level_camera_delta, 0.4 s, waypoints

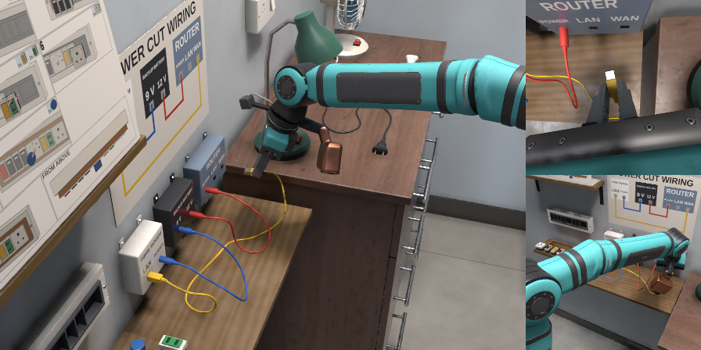R -12 794 1164, -38 92 3, 9 1 100, 14. Base. Camera 921, 0 57 82, 100 0 0

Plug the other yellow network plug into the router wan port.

R465513527501525500493
